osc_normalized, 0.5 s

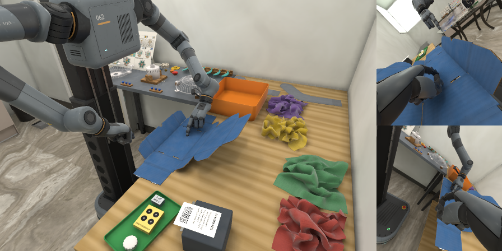R 258 -221 98, 1 5 -100, 17 98 5, 0, tips 35 77 94, 29 110 121, 6 41 65, -13 38 59. L 395 125 -1, 0 -15 -99, -4 99 -15, 0, tips 35 -77 95, 30 -114 119, 6 -40 65, -13 -38 59. Base. Camera 828 -689 639, -42 72 -55, 88 48 -4

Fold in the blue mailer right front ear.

[-0.010, -0.005, -0.258, -0.001, 0.006, 0.000, 1.00, 0.000, 0.000, 0.000, 0.000, 0.000, 0.000, 0.000, 0.000, 0.000, 0.000, 0.000, 0.000, 0.000, -0.001, -0.015, 0.007, -0.002, -0.001, 1.00, 0.000, 0.000, 0.000, 0.000, 0.021, 0.005, 0.000, 0.000, 0.000, 0.000, 0.000, 0.000, 0.000, 0.000, 0.000]
